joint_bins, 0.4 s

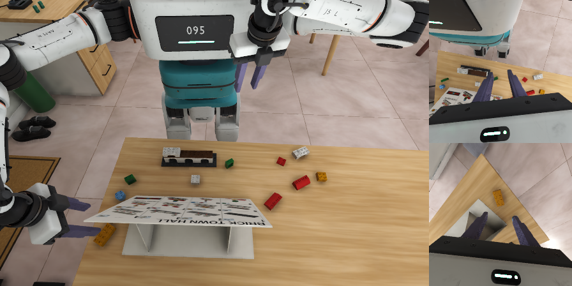R joints 96 43 -113 63 -65 80 -109, 540 -326 137, -13 18 -98, -83 -56 1, 73. L joints 109 44 -75 130 130 -99 -74, 236 139 340, -19 -4 -98, -23 97 0, 41. Torso joints 357. Base. Camera 706 16 741, -56 4 -83, 6 100 1

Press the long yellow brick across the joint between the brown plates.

101 103 131 90 116 120 45 146 128 128 128 128 128 128 128 81 128 128 128 128
